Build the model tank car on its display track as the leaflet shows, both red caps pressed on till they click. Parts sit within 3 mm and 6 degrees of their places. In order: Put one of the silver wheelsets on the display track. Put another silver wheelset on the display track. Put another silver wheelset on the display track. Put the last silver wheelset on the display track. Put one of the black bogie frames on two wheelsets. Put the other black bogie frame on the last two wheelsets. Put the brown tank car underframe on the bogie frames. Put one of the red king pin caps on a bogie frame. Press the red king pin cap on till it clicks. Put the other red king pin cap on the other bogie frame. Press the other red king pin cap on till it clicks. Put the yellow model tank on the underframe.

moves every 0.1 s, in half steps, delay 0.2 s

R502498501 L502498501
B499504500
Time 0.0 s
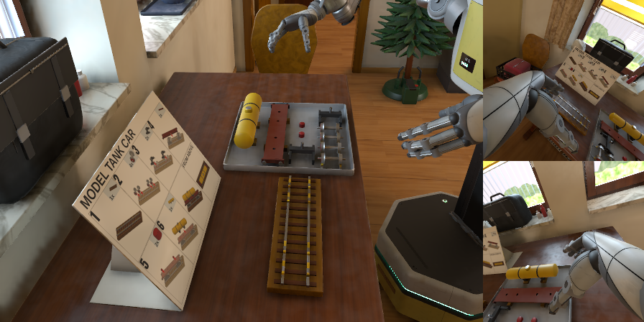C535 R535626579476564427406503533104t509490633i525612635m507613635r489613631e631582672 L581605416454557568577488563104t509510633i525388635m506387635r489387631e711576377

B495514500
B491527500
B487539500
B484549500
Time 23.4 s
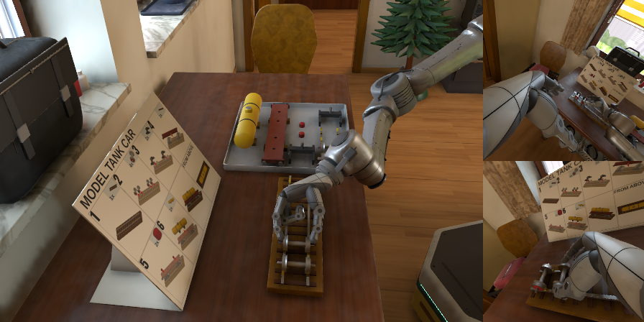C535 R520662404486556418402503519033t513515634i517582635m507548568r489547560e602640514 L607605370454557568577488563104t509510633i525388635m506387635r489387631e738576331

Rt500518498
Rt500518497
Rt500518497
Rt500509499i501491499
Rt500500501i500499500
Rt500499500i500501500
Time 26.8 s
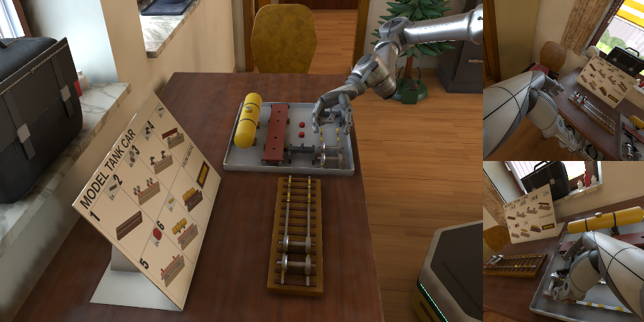C535 R557658501486559420402502519042t512510634i517591636m507547580r489543571e636631611 L607605370454557568577488563104t509510633i525388635m506387635r489387631e738576331

R503508505501500498500e504504501
hold
hold
hold
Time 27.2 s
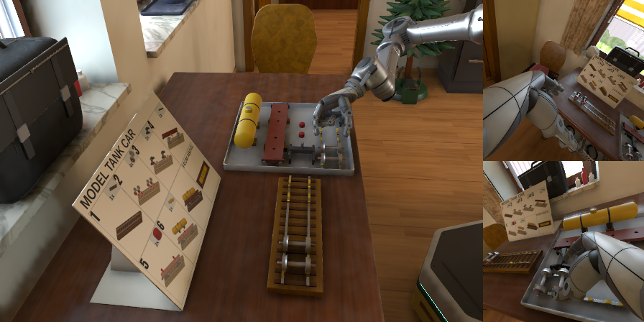C535 R557661503486559420402503519042t512510634i517591636m507547580r489543571e638632612 L607605370454557568577488563104t509510633i525388635m506387635r489387631e738576331

R501504496
R500512494
R500520492
R501524490i500499500
R499520489t501503500i500495500
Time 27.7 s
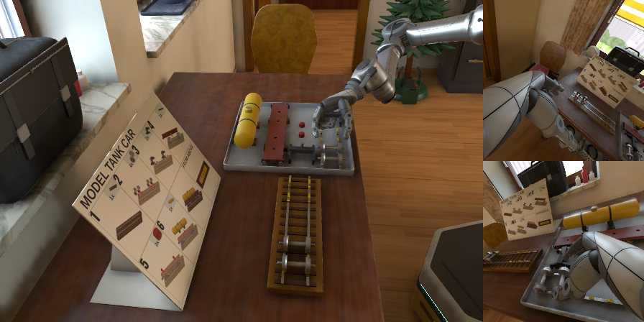C535 R557664501486559420402503519042t512510634i517591636m507547580r489543571e637635611 L607605370454557568577488563104t509510633i525388635m506387635r489387631e738576331

R499516491t501506500i500492500
R501508496t502509500i500490500
R503502499t502509500i500489500
R502500501t499500500i500497500
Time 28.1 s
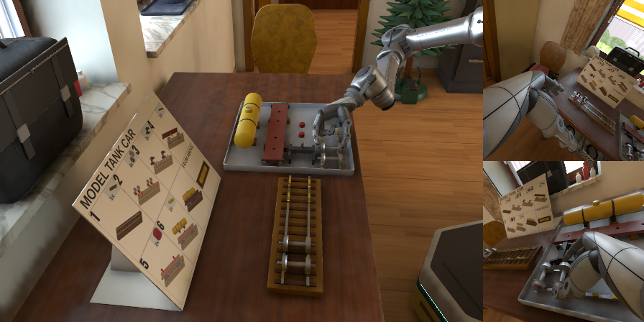C535 R557667499486559420402503519035t513515634i517584636m507547580r489543571e637639609 L607605370454557568577488563104t509510633i525388635m506387635r489387631e738576331

Rt500507499i501491498m500500498r500501498
Rt500514498i501485497m500500496r500500497
Rt501517498i501484497r500500497
R502498501t501519497i501483497m500500497r500500497
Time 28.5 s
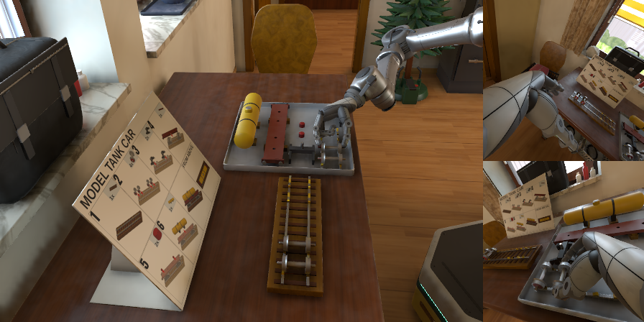C535 R557667499486559420402503519035t513514634i517582635m507547579r489544570e637639609 L607605370454557568577488563104t509510633i525388635m506387635r489387631e738576331

R502490501t501519497m500500497r500500497
R502478501t501519497m500500497r500500497
R501458498t501519497m500500497r500500497
R496442492t501519497m500500497r500501497e476460503
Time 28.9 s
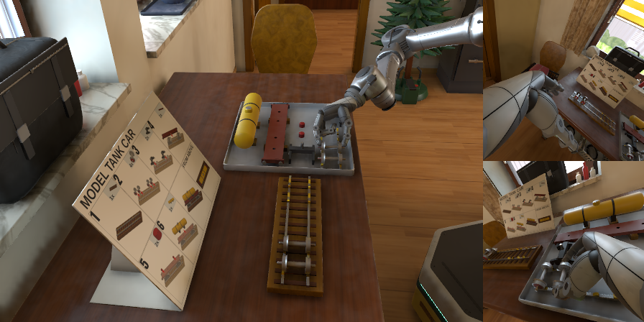C535 R557666499486559420402503519034t513514634i516582635m507547574r489543566e637639609 L607605370454557568577488563104t509510633i525388635m506387635r489387631e738576331

R488450477t501519497m500500497r500501497e466470489
R477466459t501519497m500500497r500501497e455492469
R466484435t501519497m500501497r500501498e442514444
R456494419t501519497r500501499e435526425
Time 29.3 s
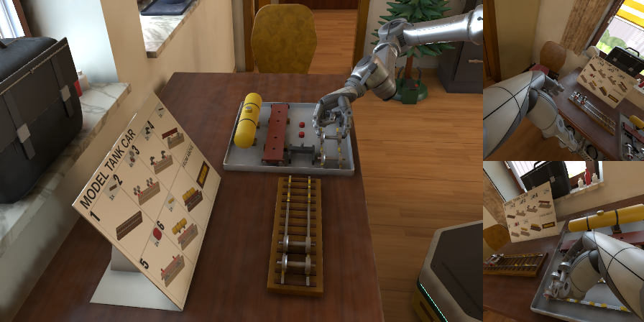C535 R555657496486559420402503519034t513514634i516582635m507547571r489544562e632632608 L607605370454557568577488563104t509510633i525388635m506387635r489387631e738576331

R453498410t501519497i502483497r500502499e434528415
R451498407t501519497e436524409
R451498407t501519497e441518406
R451496407t501519497e446514404
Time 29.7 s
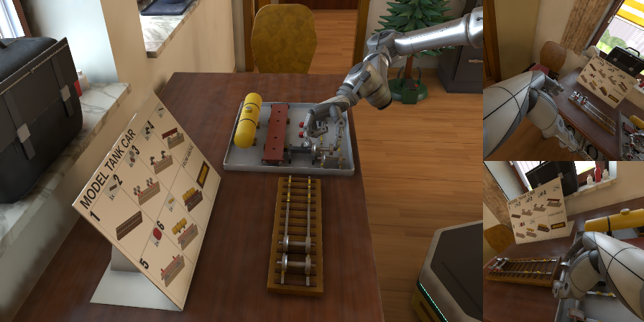C535 R545656478487559420402503519035t513514634i516582635m507548568r489546560e619637594 L607605370454557568577488563104t509510633i525388635m506387635r489387631e738576331

R451496407t501519497e451510401
R453498410t501519497e457506403
R456498419t501519497e465502410
R463498432t501519497e474502421
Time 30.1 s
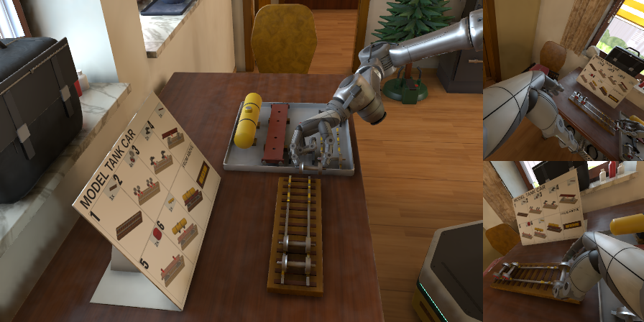C535 R534656458487559420402503518035t513514634i517582635m507548568r489547560e608639574 L607605370454557568577488563104t509510633i525388635m506387635r489387631e738576331

R476500457t501519497e484502445
R488506477t501519497
R496514492t501519497
R500516500t501519497
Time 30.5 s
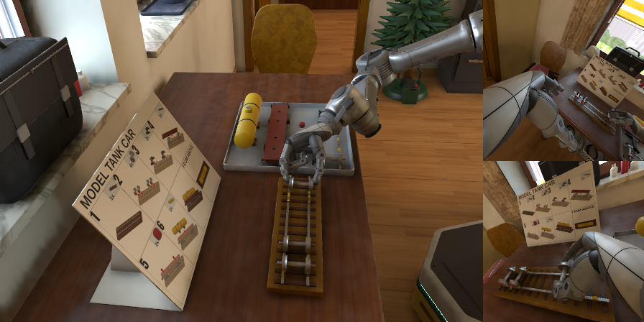C535 R527656445487559421402503519035t513514634i517582635m507548568r489547560e602639558 L607605370454557568577488563104t509510633i525388635m506387635r489387631e738576331

R501512503t501519497
Rt501519497
Rt500518498
Rt500518498
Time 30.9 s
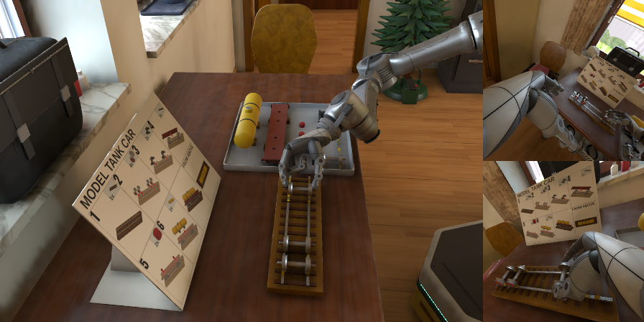C535 R527659444486559421402503519034t513515634i517582635m507548568r489547560e602641556 L607605370454557568577488563104t509510633i525388635m506387635r489387631e738576331

Rt500518498
Rt500518497
R501498504t500517497
Rt500517498
Rt500518498
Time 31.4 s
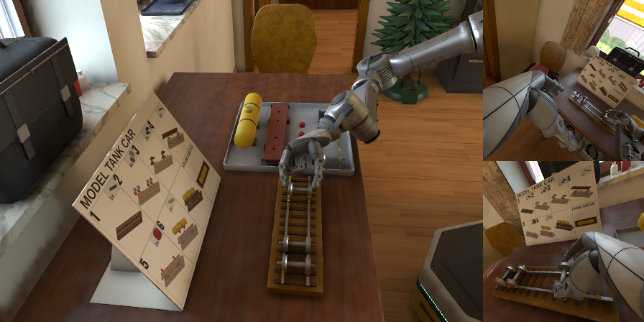C535 R527659444486559421402503519034t513515634i517582635m507548568r489547560e602641556 L607605370454557568577488563104t509510633i525388635m506387635r489387631e738576331

R501496503t500518498
Rt500518497
Rt500517497
R499500502t500517497
R497502501t500518497
R499506502501500498500t500518498
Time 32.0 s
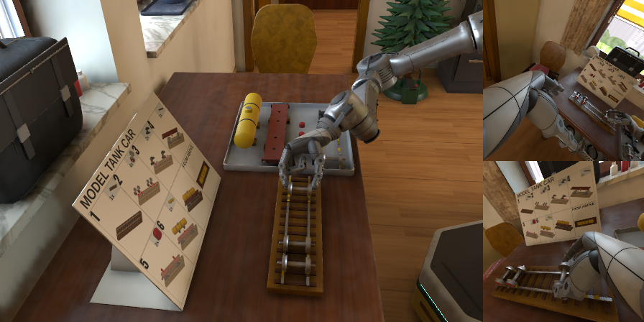C535 R527659444486559421402503519034t513515634i517582635m507548568r489547560e602641556 L607605370454557568577488563104t509510633i525388635m506387635r489387631e738576331

R501510503t500518498
R502512501t500518498
R502510501t500517498
R501506503t500517497
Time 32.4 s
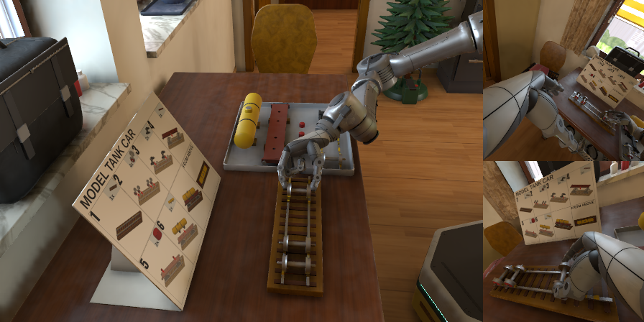C535 R526661444487560421402504519034t513515634i517582635m507548568r489547560e603642555 L607605370454557568577488563104t509510633i525388635m506387635r489387631e738576331

Rt500517497
Rt500518497
Rt500517498
Rt500517498
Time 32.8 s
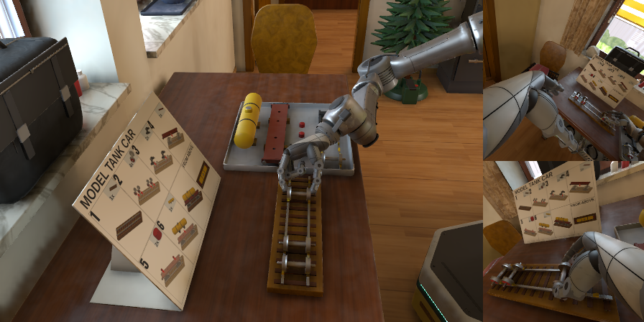C535 R526663444487559421402503519034t513515634i517582635m507548568r489547560e603643555 L607605370454557568577488563104t509510633i525388635m506387635r489387631e738576331

Rt500509499i501491499
Rt500501500i500500501
Rt500499500i500501500
hold
R501492503t500499500i500500499
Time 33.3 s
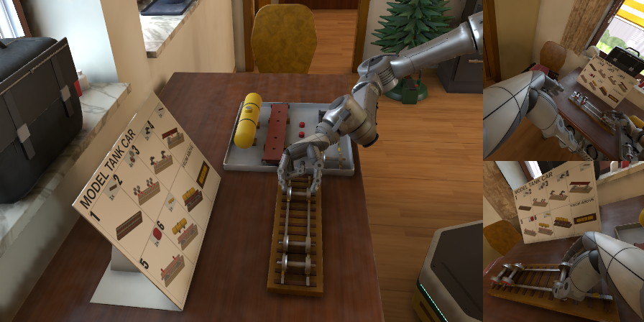C535 R526663444487559421402504519035t513514634i517583636m507548568r489547560e603643555 L607605370454557568577488563104t509510633i525388635m506387635r489387631e738576331

R502482501t500499500i500501500
R503472503t499495500i500505500m500500501r500500501
R505466510t499496500i500507500m500499506r500498505e492476512
R516472524t500498500r500499506
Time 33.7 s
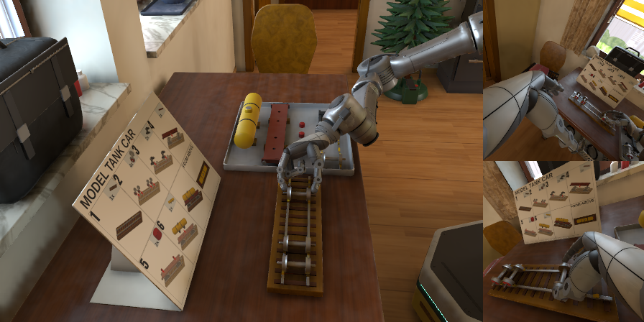C535 R526661444487559421402503519037t512513634i517584635m507548568r489547560e603642555 L607605370454557568577488563104t509510633i525388635m506387635r489387631e738576331

R528486544t500501500m500500507r500499506
R542496566m500500506r500499505
R552498583m500500505r500498504e534502586
R557498591497498501500r500499503e541496597
